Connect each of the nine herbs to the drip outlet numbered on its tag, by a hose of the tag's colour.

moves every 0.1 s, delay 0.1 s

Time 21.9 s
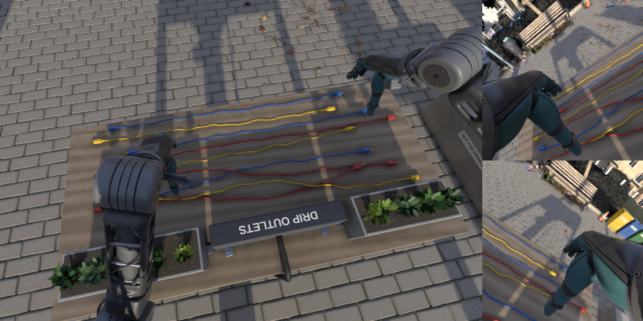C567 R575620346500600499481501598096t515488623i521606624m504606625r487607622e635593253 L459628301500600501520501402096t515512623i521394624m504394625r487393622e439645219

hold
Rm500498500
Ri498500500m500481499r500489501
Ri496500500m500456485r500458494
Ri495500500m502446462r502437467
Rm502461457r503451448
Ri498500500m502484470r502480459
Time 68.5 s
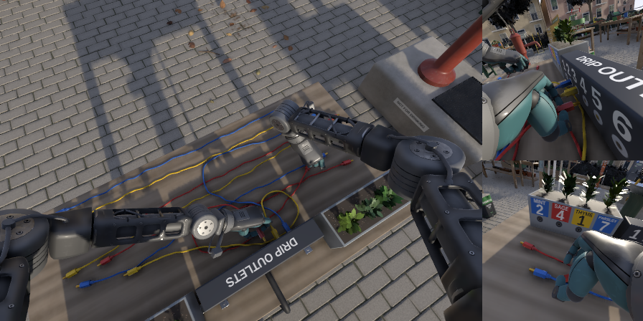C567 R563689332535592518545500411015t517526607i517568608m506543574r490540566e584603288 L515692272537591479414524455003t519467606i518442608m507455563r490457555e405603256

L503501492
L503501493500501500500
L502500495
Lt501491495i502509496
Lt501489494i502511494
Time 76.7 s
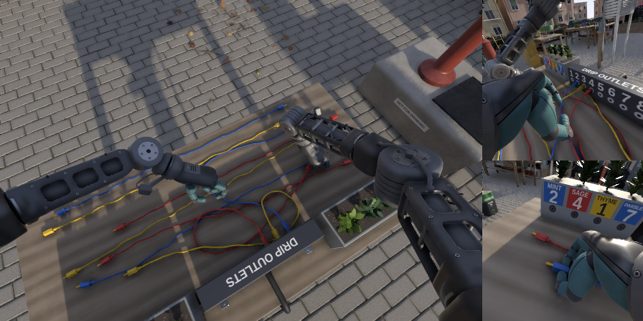C567 R573701337534592518546500411004t518533606i518558607m506545563r490543556e579609287 L477664289519591462402516489014t517473606i517432608m506456575r490460566e387590248

L468516472501528503500e502498503
L468516471501528503500e501498502
L468516471501527503500e501500501
L469516471501527503500e501499501
L468516471502528503500e500497501
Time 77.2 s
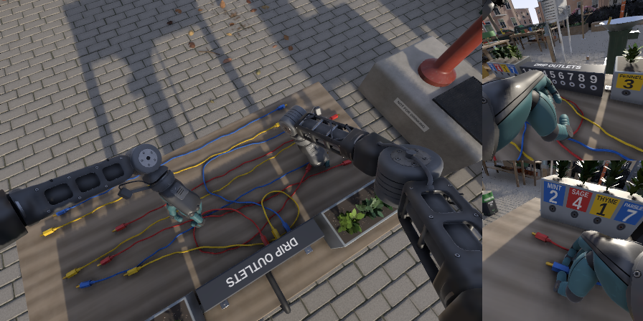C567 R573701337534592518546500411004t518533606i518558607m506545563r490543556e579608287 L459672274495592460408511537014t517473606i517432608m506456575r490460566e388590248

L468516471502528503500
L468516470502528503500
L468516469502527502500
L468516469502527501500
L467516469503527501500e494496495
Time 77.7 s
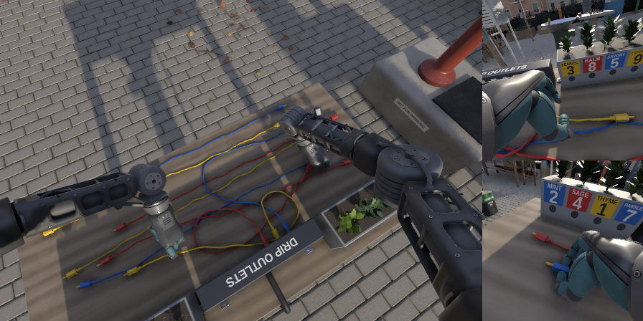C567 R573701337534592518546500411004t518533606i518558607m506545563r490543556e579609287 L442681260473592472436505576014t517473606i517432608m506456575r490460566e386589247

L467516470503528502500
L469515472503526502500
L481510481501516501500
L493504492500506500500
R500500501
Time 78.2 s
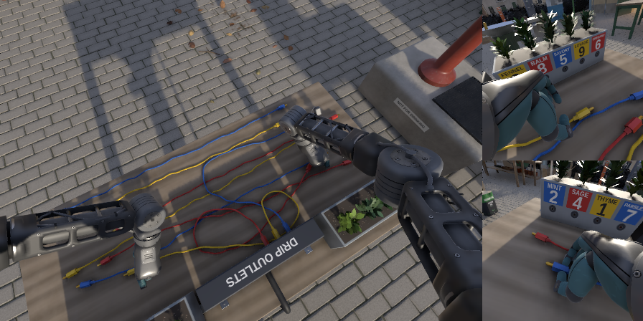C567 R573701337534592518546500411004t518533606i518558607m506545563r490543556e579608287 L426689246463592490474500596014t517473606i517432608m506456575r490460566e383588243

hold
hold
R496489498e507491503
R491476494501503500500
R480463484502510500500
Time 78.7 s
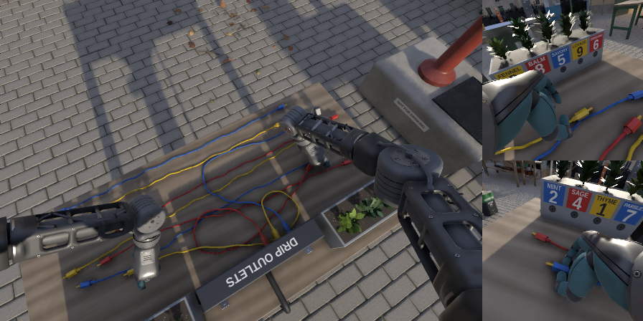C567 R572700336534592518546500411004t519533606i518558607m506545563r490543556e579608287 L426689246463592490474500597014t517473606i517432608m506456575r490460566e383588243

R469458473504518501500t500509495
R461455467505523502500t500511494i502491496
R460455465505526502500t501513493i502489495e520482502
R458462463505527501500t501514491i502487493e514484502
R456470461506529500500t502516490i503486492e509493500
